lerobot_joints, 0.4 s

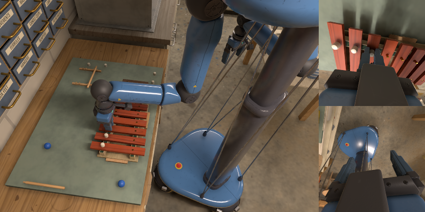R joints 4 -40 142 0 -102 1, 195 -224 127, 0 0 -100, -7 -100 0, 94. L joints 62 -6 111 0 -105 -18, 230 495 86, 0 0 -100, 70 -72 0, 15. Torso joints 770. Base. Camera -307 695 930, 46 -41 -79, -62 -79 4
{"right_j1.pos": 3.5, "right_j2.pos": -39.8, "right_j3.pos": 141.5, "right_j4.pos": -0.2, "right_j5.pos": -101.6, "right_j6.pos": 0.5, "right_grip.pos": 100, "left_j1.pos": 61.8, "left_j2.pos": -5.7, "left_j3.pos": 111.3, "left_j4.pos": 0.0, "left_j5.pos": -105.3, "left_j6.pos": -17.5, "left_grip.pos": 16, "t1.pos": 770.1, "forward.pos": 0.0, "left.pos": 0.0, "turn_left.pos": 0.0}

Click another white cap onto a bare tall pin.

{"right_j1.pos": 3.6, "right_j2.pos": -39.8, "right_j3.pos": 141.5, "right_j4.pos": -0.1, "right_j5.pos": -101.6, "right_j6.pos": 0.4, "right_grip.pos": 100, "left_j1.pos": 61.8, "left_j2.pos": -5.8, "left_j3.pos": 111.3, "left_j4.pos": 0.0, "left_j5.pos": -105.2, "left_j6.pos": -17.5, "left_grip.pos": 32, "t1.pos": 770.0, "forward.pos": -0.1, "left.pos": 0.1, "turn_left.pos": 0.0}
